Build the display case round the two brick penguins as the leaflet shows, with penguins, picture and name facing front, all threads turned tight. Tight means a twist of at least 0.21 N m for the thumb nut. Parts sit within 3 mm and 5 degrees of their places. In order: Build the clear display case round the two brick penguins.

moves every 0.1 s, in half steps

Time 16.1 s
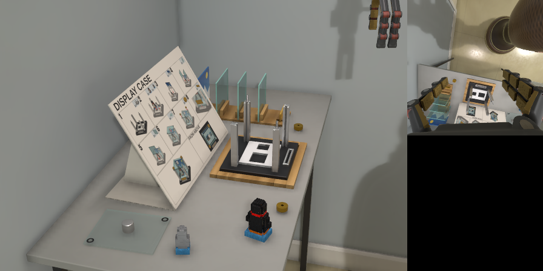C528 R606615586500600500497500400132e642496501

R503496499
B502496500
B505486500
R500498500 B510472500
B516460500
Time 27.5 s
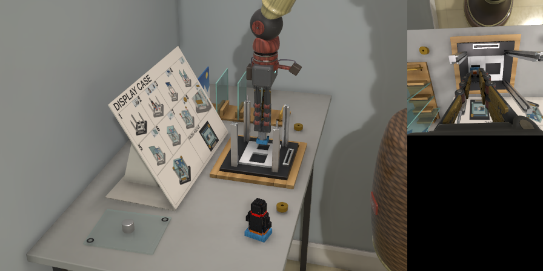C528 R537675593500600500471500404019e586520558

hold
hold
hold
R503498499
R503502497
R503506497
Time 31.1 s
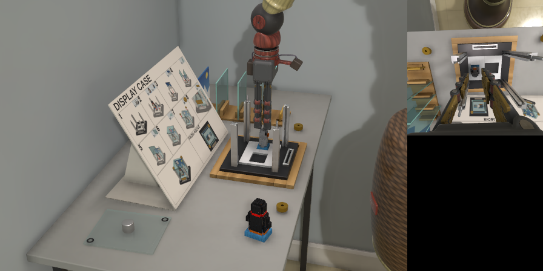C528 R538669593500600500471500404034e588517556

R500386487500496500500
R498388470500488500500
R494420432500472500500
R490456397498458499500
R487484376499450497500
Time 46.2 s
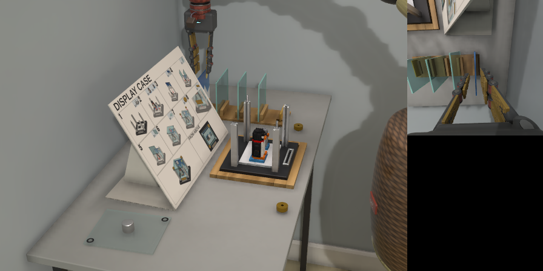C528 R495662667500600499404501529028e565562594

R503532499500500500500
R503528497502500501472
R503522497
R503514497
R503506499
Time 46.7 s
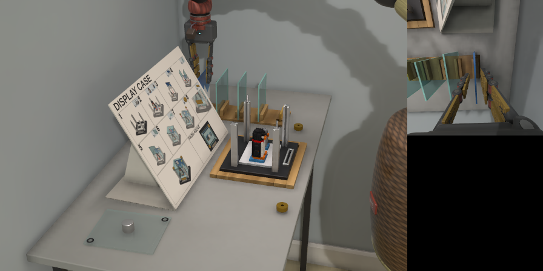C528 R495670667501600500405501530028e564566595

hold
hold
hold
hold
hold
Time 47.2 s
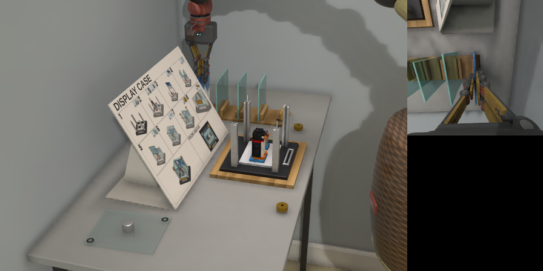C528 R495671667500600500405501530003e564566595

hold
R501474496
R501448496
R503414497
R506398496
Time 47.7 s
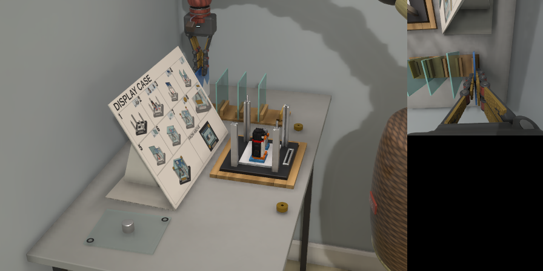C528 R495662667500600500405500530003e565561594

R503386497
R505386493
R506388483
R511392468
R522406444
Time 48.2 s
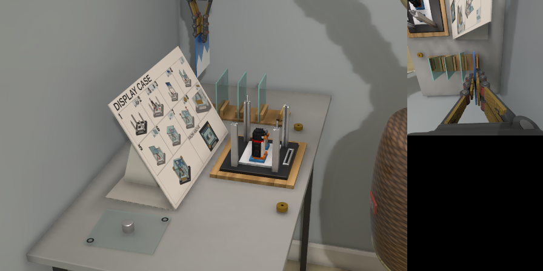C528 R496634664500600500405500530003e569546589

R529422423
R533446406
R536468398499500497500
R537484394
R537490394
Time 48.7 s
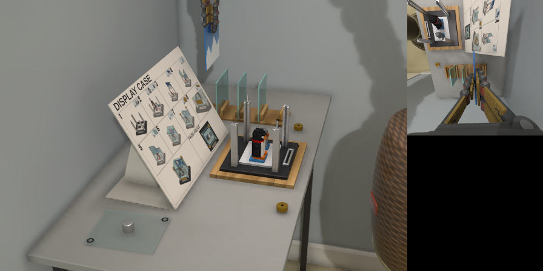C528 R504622640501600501405500530003e579523572

R538490393
R539490391
R537490390
R538492393
R537490394
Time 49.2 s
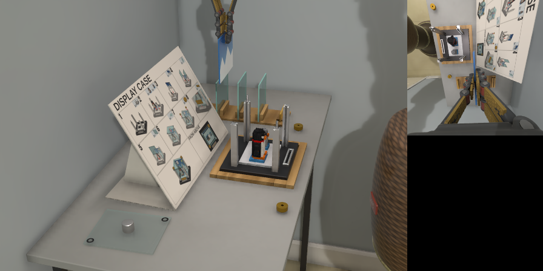C528 R513620612501600501405500530003e590508554

R537492394
R536500398
R531514407
R521534440
R509548474
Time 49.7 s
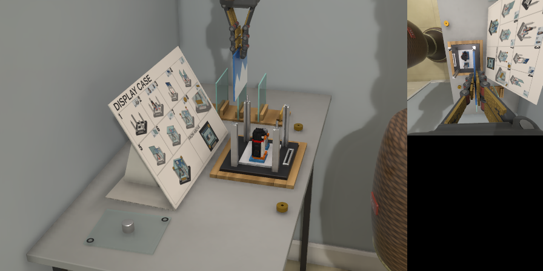C528 R521623589501600501404501530003e599502542

R502544494
R500528500
R502516501
R504510499
R503506497
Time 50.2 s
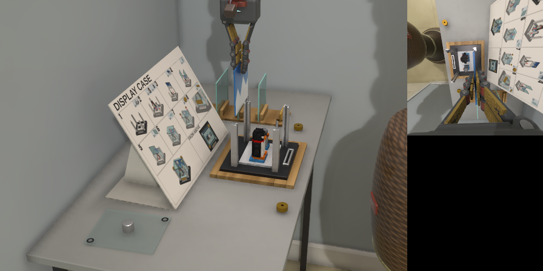C528 R521632588501600500405501530003e596504544

hold
hold
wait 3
R503496499
R502496501
hold
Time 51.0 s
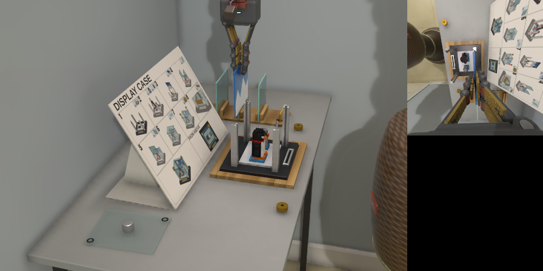C528 R521633588501600500405501530003e596505544

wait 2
R503498497
R503502497
R503506497
R503508497
R503508497
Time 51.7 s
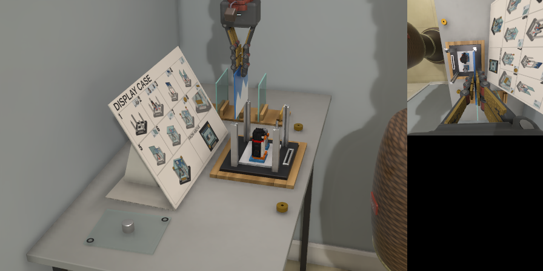C528 R521634588501600500405501530003e595505544

R503508497
R503508499
R503508499
R501506498
R501506496
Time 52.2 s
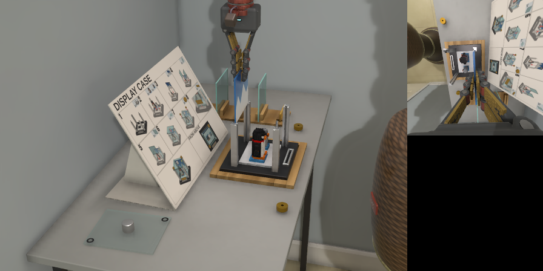C528 R521637588501600500405501530003e594506545

R503504497
hold
R503498499
hold
hold
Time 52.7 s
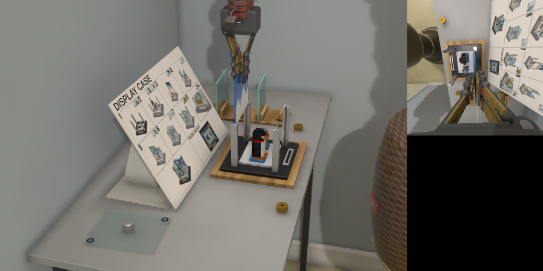C528 R522639588501600500404501530003e594506545

R503516499
R503536499498498499500
R503554499
R503558499
R503562497
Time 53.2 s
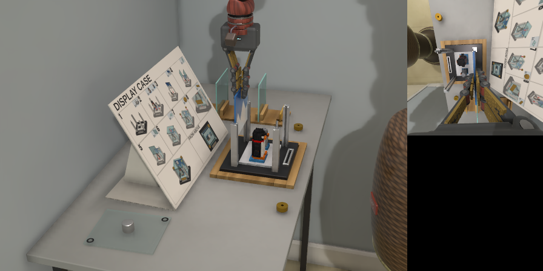C528 R522651588501600499404502529003e589511549

R503560497
R503560497
R503554497
R503542497
R503528497
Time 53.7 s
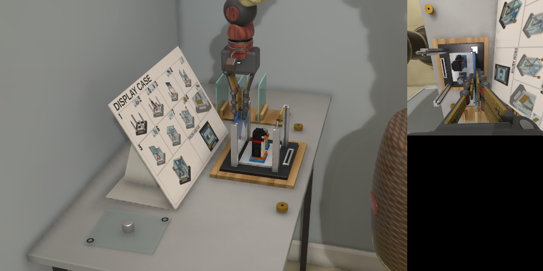C528 R522666588501600499404501529003e582518553

R503516497
R503510497
hold
hold
R504500499500500500512
hold
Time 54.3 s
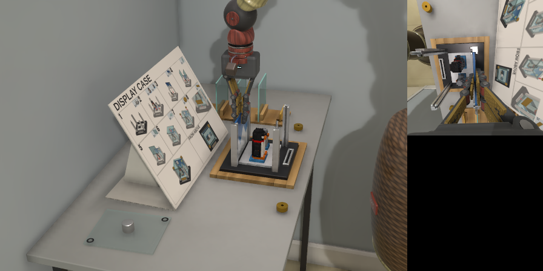C528 R522668588501600499404501529003e581519553

hold
hold
hold
R501496498
hold
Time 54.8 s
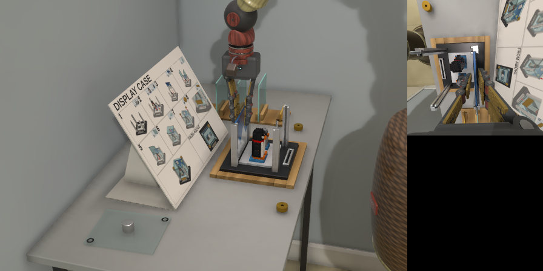C528 R522668588501600499404501529018e580520553

hold
hold
hold
R503476499
R503452499
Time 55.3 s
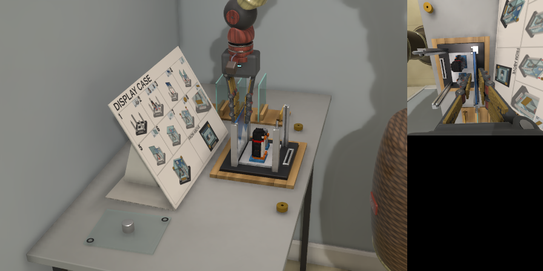C528 R522665588501600499404501529018e581519553

R502424505
R505414515500500500510
R505424546
R504448578
R507474600
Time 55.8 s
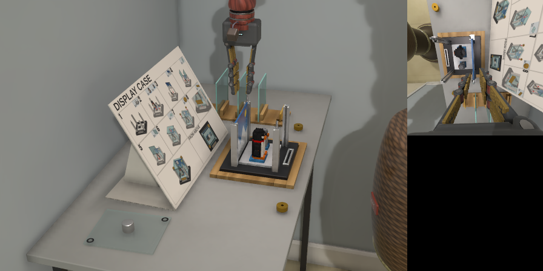C528 R523648600501600499404501529027e588512553

R507488606
R509494607
R509492605
R510492603504500501500
R510492603
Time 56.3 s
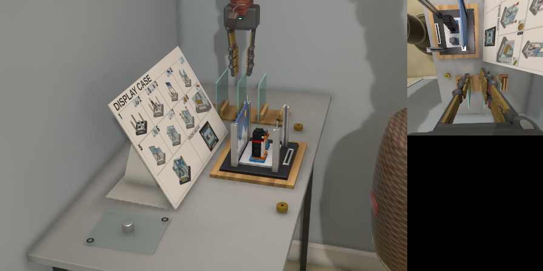C528 R524647628501600499404501529028e587518567

R509492605
R507494605
R508498603
R507506594
R507526564
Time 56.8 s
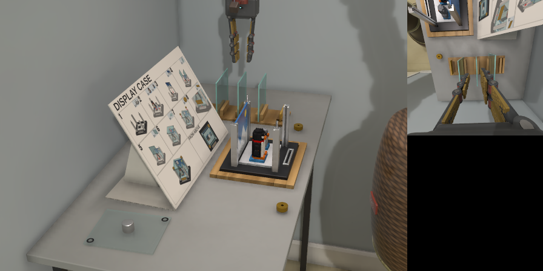C528 R526648655501600499404501529028e585529582

R504544531
R502546507
R501532498
R501514496
hold
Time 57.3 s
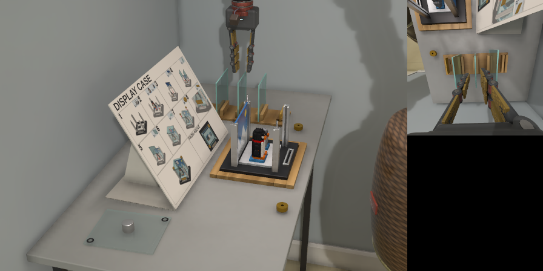C528 R526658658501600500404501529028e583535587

R503496499501500503500
hold
hold
R501512496
R501526496
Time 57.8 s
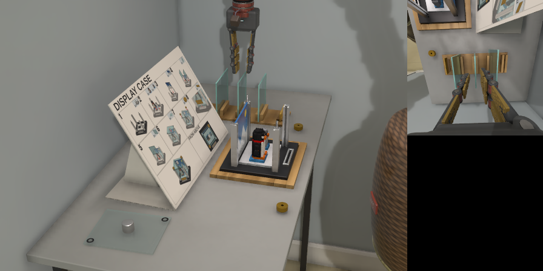C528 R526660657500600500404500529028e583535587

R501534496
R500532500500500500500
R501532498
R501530498500500500472
R503524497
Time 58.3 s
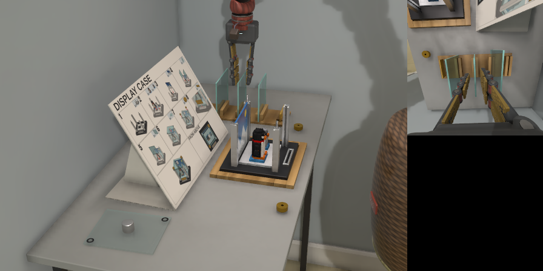C528 R526669658500600499404500529028e581540589

R503516497
R503506497
hold
hold
hold
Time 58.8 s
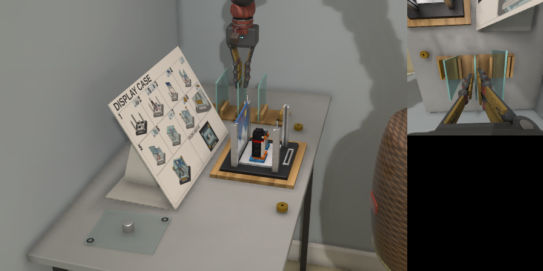C528 R526671657500600499404500529004e581542590

hold
hold
hold
R501474498
R503448499
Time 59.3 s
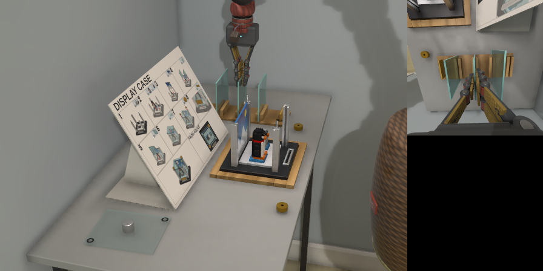C528 R526668658500600500404500529003e581541590

R503416499
R503396497
R501378492500498500500
R502376482500492500500
R503384456501480498500
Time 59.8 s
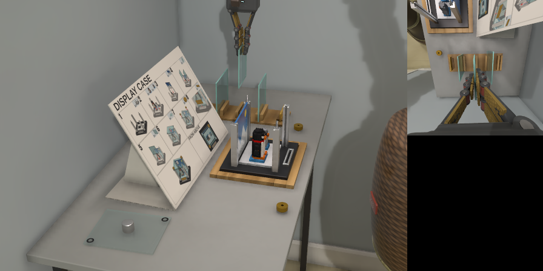C528 R526641655499600500403499525003e586527582

R505398432499466497500
R505428408498456499500
R506458394498448499500
R507478386498444499500
R507480386498442499500
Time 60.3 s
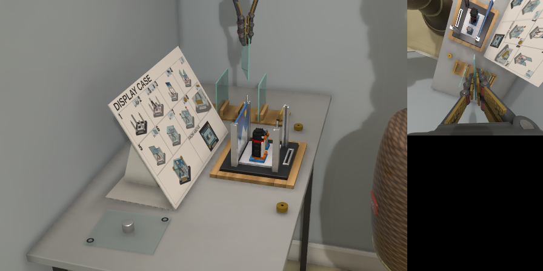C528 R527627630500600500402500482003e593512565

R507482386498444499500
R507482386498444499500
R507482386498444499500
R507482386498444499500
R506482388498444499500
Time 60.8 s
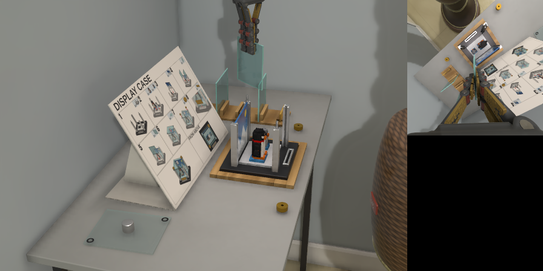C528 R528623600500600500423501436003e601503547

R506482388499444497500
R507482386497442497500
R506484388496444499500
R505496396498448499500
R505510408498456499500
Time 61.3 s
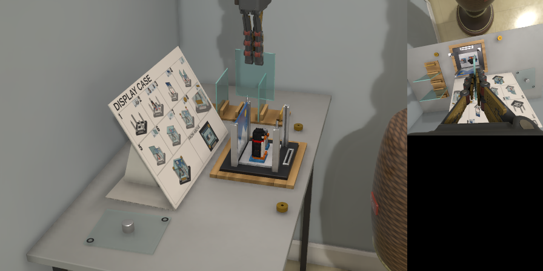C528 R530621572502600501462501407003e609498534

R504532442498472499500
R502546477497488501500
R501542498
R501528503
R504518501
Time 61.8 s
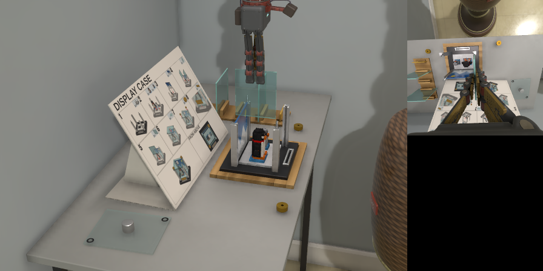C528 R529631568501600500471500404003e606499533

R504512499
R503506499
hold
hold
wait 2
R502500501
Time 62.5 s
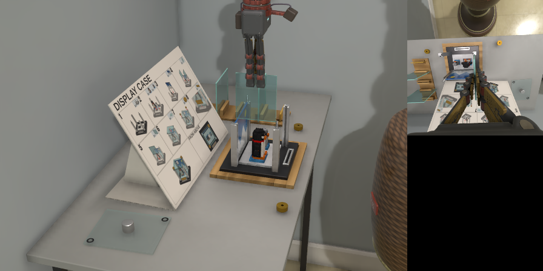C528 R530633567501600500470500404003e605500534

R502504501
R502508501
R502508501
R502510501
R504510499
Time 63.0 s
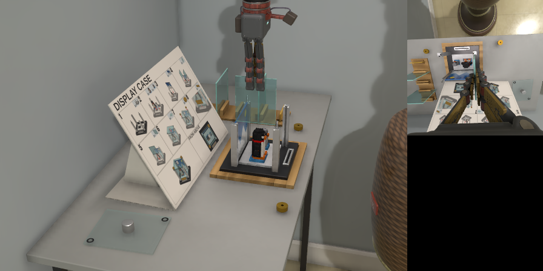C528 R529635568501600500470500404003e604501534

R504508499
R503508499
R503508499
R503508499
R503504499
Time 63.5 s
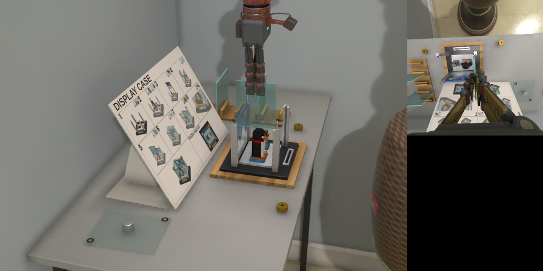C528 R530638568501600500470500404003e602502535

hold
hold
hold
R502516501
R502538501
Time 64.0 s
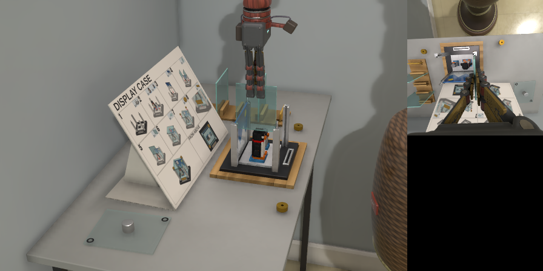C528 R530641568501600500471500404003e602502536

R503554499
R501558498
R503562499502500501500
R503562499
R503560499
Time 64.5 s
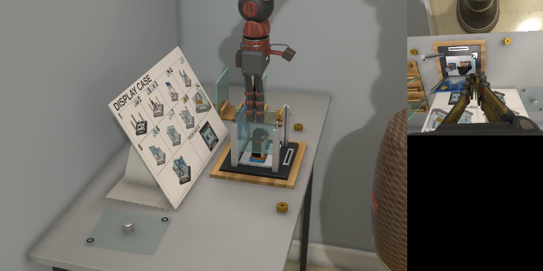C528 R530658568502600500470501404003e592508539

R503554499
R502542501
R503528499
R503516499
R504510499
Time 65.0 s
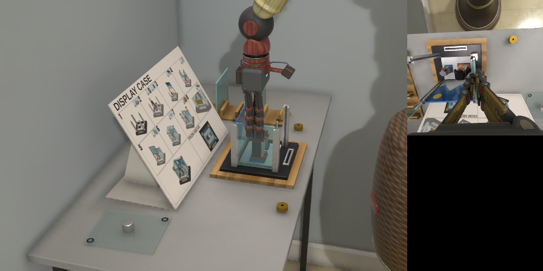C528 R530667568501600500470501404003e586514542

R503504499
hold
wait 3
R502500501
hold
hold
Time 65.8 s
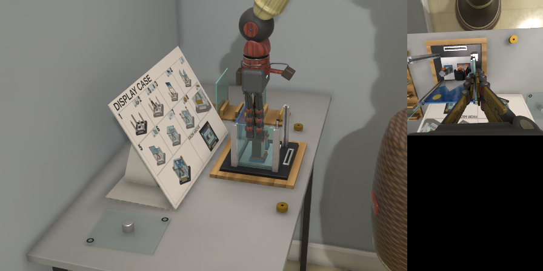C528 R530668568501600500471501404003e586514542

R502500501500500500512
hold
hold
hold
hold
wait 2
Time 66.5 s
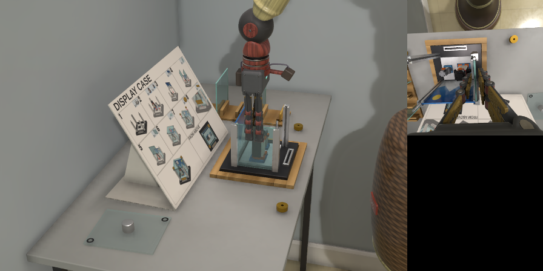C528 R530668568501600500471500404018e586514543

hold
hold
hold
R503474499
R502448501500500500510
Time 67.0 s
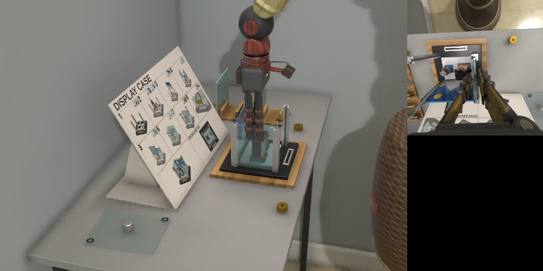C528 R530665568501600500471501404018e587514542

R504416508500504500500
R505404521500512500500
R510424556500532500500
R512460591500548500500
R514486611498558499500
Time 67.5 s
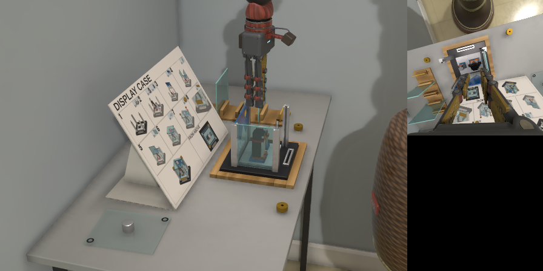C528 R532649581501600500447500415028e596506542

R515492614500560500500
R518494610501560498500
R519494609503558499500
R519494609502558501500
R517494608502558501500
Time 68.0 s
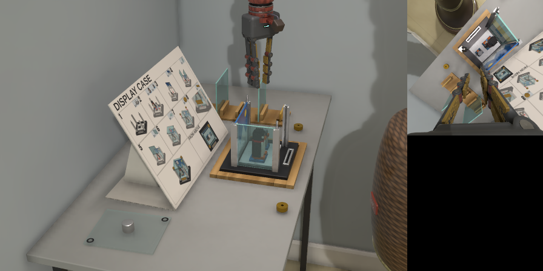C528 R536648611500600498411500454028e595510556

R516494610502558501500
R516494610503558499500
R517494608503558499500
R518494606504558499500
R518494604504558501500
